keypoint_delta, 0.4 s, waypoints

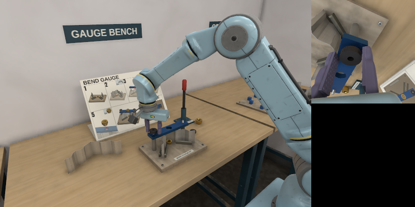R -38 378 638, 0 100 0, -94 0 35, 38. Camera 492, -1 39 92, 100 3 0

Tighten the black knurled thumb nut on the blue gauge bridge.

R501500485495500550506500449
